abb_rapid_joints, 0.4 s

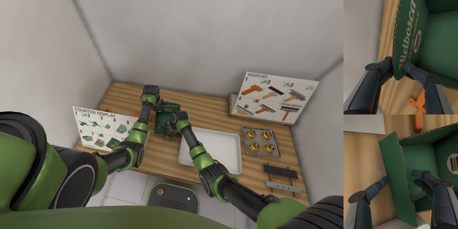R joints -34 18 69 25 -94 24, 500 136 50, 35 36 -87, 93 -2 37, 51, tips 0 -34 146, 12 31 146, -12 36 147. L joints 1 18 82 7 -102 6, 656 210 123, 60 -4 -80, -79 -15 -59, 0, tips 0 12 143, 12 -5 145, -12 -4 145. Torso joints 751. Base. Head 12 58. Camera 102 16 922, 52 11 -85, 21 -98 0
T_ROB_R: MoveAbsJ [-34.2,17.7,69.1,25.0,-93.6,24.0], vmax, fine, tool0;
T_ROB_R: g_MoveTo 50.8;
T_ROB_R: Set_thumb [0.0,-34.2,145.6];
T_ROB_R: Set_index [11.5,31.2,146.3];
T_ROB_R: Set_middle [-11.5,36.2,147.3];
T_ROB_L: MoveAbsJ [0.8,17.7,81.5,7.3,-101.6,6.2], vmax, fine, tool0;
T_ROB_L: g_MoveTo 0.0;
T_ROB_L: Set_thumb [0.0,11.7,143.3];
T_ROB_L: Set_index [11.5,-4.9,145.1];
T_ROB_L: Set_middle [-11.5,-4.4,145.0];
Set_torso [750.7];
Set_base [0.0,0.0,0.0];
Set_head [11.9,57.9];

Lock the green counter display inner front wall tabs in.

T_ROB_R: MoveAbsJ [-33.2,19.9,65.9,26.2,-95.4,22.9], vmax, fine, tool0;
T_ROB_R: g_MoveTo 35.4;
T_ROB_R: Set_thumb [0.0,-31.0,145.2];
T_ROB_R: Set_index [11.5,30.9,146.3];
T_ROB_R: Set_middle [-11.5,31.6,146.4];
T_ROB_L: MoveAbsJ [0.8,17.4,81.8,7.3,-101.3,6.1], vmax, fine, tool0;
T_ROB_L: Set_thumb [0.0,-2.5,137.8];
T_ROB_L: Set_index [11.5,14.2,134.1];
T_ROB_L: Set_middle [-11.5,13.3,135.0];
Set_base [0.0,-0.1,0.0];
